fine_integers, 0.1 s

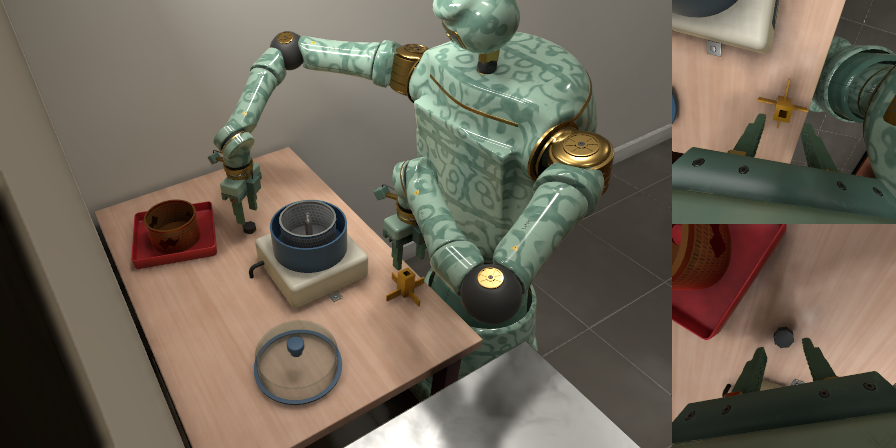R 525 -333 823, -1 0 -100, -82 -57 1, 50. L 315 58 866, 0 -1 -100, -100 1 0, 50. Base. Camera 877 724 1695, -38 -66 -65, -85 52 -3
52469,-33267,82319,27828,-14498,-68,5018,31519,5780,86604,22073,-22297,118,5026,0,0,0

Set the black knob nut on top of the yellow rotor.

52475,-33277,82310,27828,-14498,-69,5018,31664,5739,85142,22068,-22297,105,5026,-2,2,-1
